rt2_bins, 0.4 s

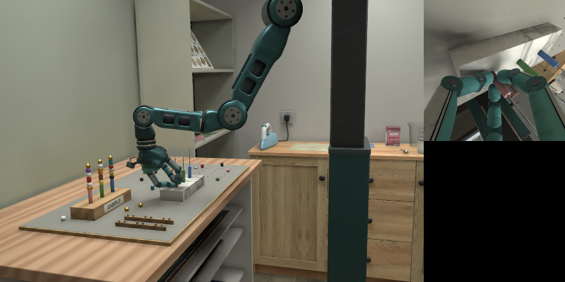R 418 89 67, -35 -54 -77, -40 -66 64, 9, tips 0 -11 152, 12 7 153, -12 7 152. Base. Camera -109 1277 405, 31 -94 -16, -95 -31 -3

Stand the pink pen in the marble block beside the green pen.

0 128 128 131 158 109 127 234 128 126 128 136 130 131 120 130 131 128 128 128
